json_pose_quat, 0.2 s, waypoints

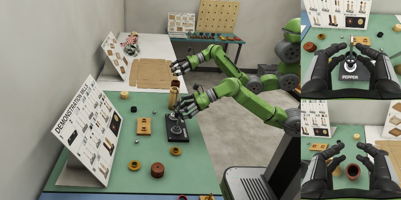R 661 -277 1015, 89 8 -44, 9 -100 0, 28, tips 18 -22 147, 18 22 146, -18 22 147, -18 -22 147. L 675 53 951, 85 -1 -53, -1 -100 0, 19, tips 18 18 145, 18 -17 145, -18 -23 146, -18 24 146. Base. Camera 845 821 1480, -4 -85 -52, -100 2 5
{"right": {"position": [0.661, -0.277, 1.015], "rotation": [0.023, -0.848, -0.037, -0.529], "gripper": 0.028, "thumb": [0.018, -0.022, 0.147], "index": [0.018, 0.022, 0.146], "middle": [-0.018, 0.022, 0.147], "ring": [-0.018, -0.022, 0.147]}, "left": {"position": [0.675, 0.053, 0.951], "rotation": [0.001, 0.875, -0.004, 0.484], "gripper": 0.019, "thumb": [0.018, 0.018, 0.145], "index": [0.018, -0.017, 0.145], "middle": [-0.018, -0.023, 0.146], "ring": [-0.018, 0.024, 0.146]}, "base": [0.000, 0.000, 0.000]}

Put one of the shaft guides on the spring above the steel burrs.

{"right": {"position": [0.661, -0.277, 1.014]}, "left": {"position": [0.674, 0.053, 0.895], "rotation": [0.004, 0.875, -0.010, 0.484], "gripper": 0.020, "index": [0.018, -0.018, 0.144], "middle": [-0.018, -0.017, 0.144], "ring": [-0.018, 0.019, 0.145]}}
